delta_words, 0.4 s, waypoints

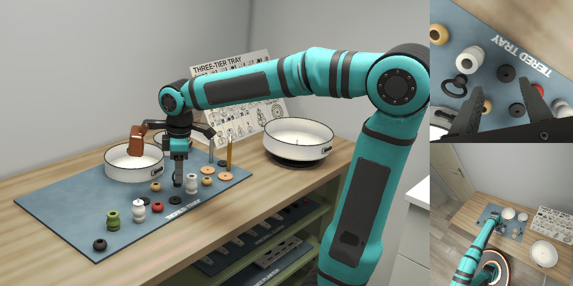R -73 650 1147, 0 100 1, 7 1 -100, 47. Camera 1497, 2 43 90, 100 -4 0

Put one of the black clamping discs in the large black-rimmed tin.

R left 8 down 72 near 7 ccw 1
